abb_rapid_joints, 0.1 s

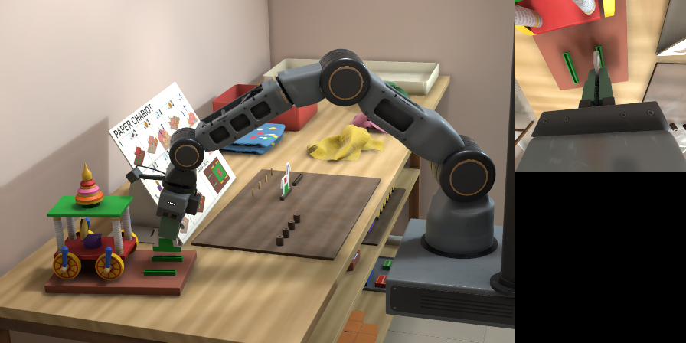R joints -21 43 75 -4 46 13, 629 204 89, 27 5 -96, 18 -98 0, 4. Torso joints 408. Base. Camera -94 1675 815, 31 -88 -35, -95 -32 -5
MoveAbsJ [-20.6,42.9,75.4,-4.0,45.9,12.5], vmax, fine, tool0;
g_MoveTo 3.8;
Set_torso [408.3];
Set_base [0.0,0.0,0.0];

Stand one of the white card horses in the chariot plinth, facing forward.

MoveAbsJ [-20.5,43.0,75.3,-3.9,45.8,12.0], vmax, fine, tool0;
g_MoveTo 4.8;
Set_base [-0.1,0.0,0.0];
